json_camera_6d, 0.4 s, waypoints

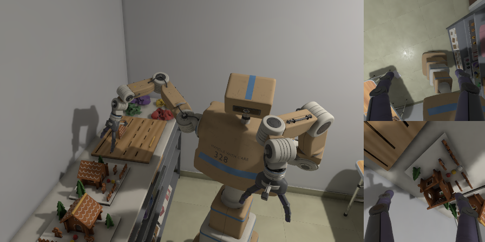R -413 120 1538, -36 89 29, 57 45 -69, 126, tips 0 -74 146, 0 74 147. L 265 283 894, -3 86 52, -88 -26 39, 126, tips 0 75 146, 0 -74 147. Base. Camera 1094, 3 -86 -51
{"right": {"position": [-0.413, 0.120, 1.538], "rotation": [0.738, 0.087, 0.669, 0.568, 0.453, -0.686], "gripper": 0.126, "thumb": [0.000, -0.074, 0.146], "index": [0.000, 0.074, 0.147]}, "left": {"position": [0.265, 0.283, 0.894], "rotation": [-0.469, 0.446, -0.763, -0.883, -0.263, 0.389], "gripper": 0.126, "thumb": [0.000, 0.075, 0.146], "index": [0.000, -0.074, 0.147]}, "base": [0.000, 0.000, 0.000]}

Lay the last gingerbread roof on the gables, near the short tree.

{"right": {"position": [-0.407, 0.062, 1.676], "rotation": [0.865, 0.249, 0.436, 0.264, 0.515, -0.816], "gripper": 0.126, "thumb": [0.000, -0.074, 0.146], "index": [0.000, 0.074, 0.147]}, "left": {"position": [0.265, 0.282, 0.895], "rotation": [-0.469, 0.444, -0.764, -0.883, -0.262, 0.389], "gripper": 0.126, "thumb": [0.000, 0.075, 0.146], "index": [0.000, -0.074, 0.147]}, "base": [0.000, 0.000, 0.000]}
